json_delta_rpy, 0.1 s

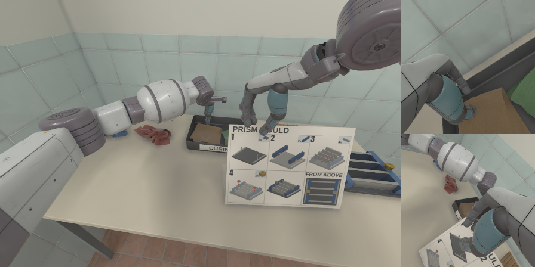R 554 -106 342, -1 0 -100, 78 62 0, 25, tips 21 35 153, 29 81 155, 6 81 155. L 933 35 88, 0 0 -100, -100 6 0, 14, tips 21 -34 153, 23 -83 154, 9 -54 93. Base. Head 6 40. Camera 211 8 589, 76 7 -64, 10 -100 0

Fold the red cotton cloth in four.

{"left": {"position": {"x": -1.9, "y": 2.9, "z": 8.0}, "rotation": {"roll": 0.0, "pitch": -0.2, "yaw": -0.4}}}
